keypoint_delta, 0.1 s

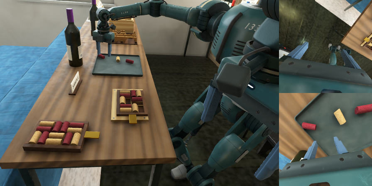R -172 419 1006, 0 100 -1, 95 0 -30, 55. L 168 216 205, 0 100 0, -37 0 93, 110. Base. Camera 1302, 4 56 83, 100 -8 0

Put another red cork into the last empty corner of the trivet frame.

R485505532504500513495501490 L500500500
